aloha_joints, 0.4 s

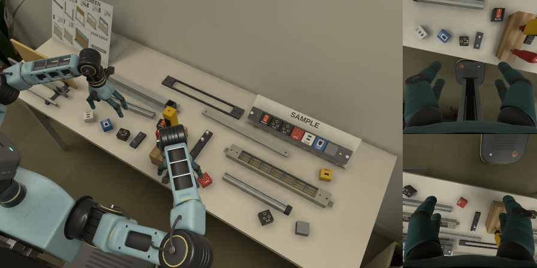R joints 18 116 -5 130 -62 85 123, 329 -337 967, 0 0 -100, 0 100 0, 112, tips 19 -66 131, 19 66 131, -19 66 131, -19 -66 131. L joints 109 13 -91 77 -73 98 -25, 482 8 995, 0 0 -100, 0 -100 0, 99, tips 19 57 132, 19 -58 132, -19 -58 132, -19 58 132. Torso joints 591. Base. Camera -58 -587 1902, 50 21 -84, 35 -94 -3
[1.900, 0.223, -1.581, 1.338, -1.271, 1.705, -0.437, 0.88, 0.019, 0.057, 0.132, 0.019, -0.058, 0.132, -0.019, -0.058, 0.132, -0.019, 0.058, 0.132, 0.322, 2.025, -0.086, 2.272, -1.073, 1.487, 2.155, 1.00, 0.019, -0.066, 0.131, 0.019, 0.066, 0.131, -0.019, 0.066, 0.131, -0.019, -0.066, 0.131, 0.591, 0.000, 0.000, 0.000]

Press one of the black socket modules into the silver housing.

[1.751, 0.273, -1.669, 1.385, -1.383, 1.554, -0.478, 0.62, 0.019, 0.041, 0.131, 0.019, -0.042, 0.131, -0.019, -0.042, 0.131, -0.019, 0.042, 0.131, 0.322, 2.025, -0.086, 2.272, -1.073, 1.487, 2.155, 1.00, 0.019, -0.066, 0.131, 0.019, 0.066, 0.131, -0.019, 0.066, 0.131, -0.019, -0.066, 0.131, 0.591, 0.000, 0.000, 0.000]
